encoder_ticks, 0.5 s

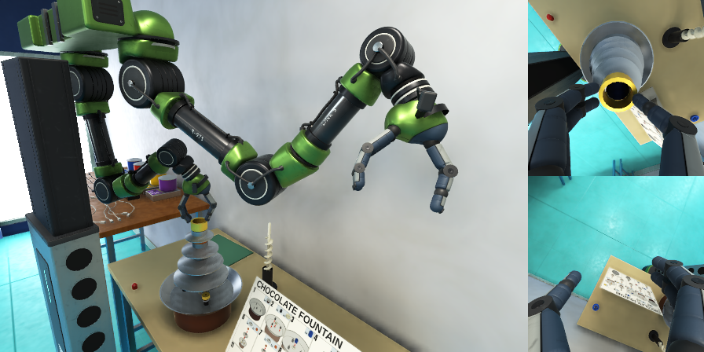R joints 75 52 92 -19 -108 147, 138 -825 669, -52 -4 -85, -38 91 19, 97, tips 0 -58 146, 12 56 147, -12 56 147. L joints -74 3 122 -19 -89 -156, 231 -176 393, 1 1 -100, 71 -70 0, 45, tips 0 31 145, 12 -30 147, -12 -30 146. Torso joints 800. Base. Camera -315 -952 810, 72 63 -28, 66 -75 2
2897,2635,3100,1832,825,3725,97,0,-58,146,12,56,147,-12,56,147,1204,2085,3436,1832,1032,268,45,0,31,145,12,-30,147,-12,-30,146,800,0,0,2048

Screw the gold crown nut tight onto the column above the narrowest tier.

2897,2635,3102,1832,823,3724,97,0,-59,146,12,57,147,-12,57,147,1154,2151,3357,1580,824,655,46,0,32,146,12,-30,146,-12,-30,147,800,0,0,2048
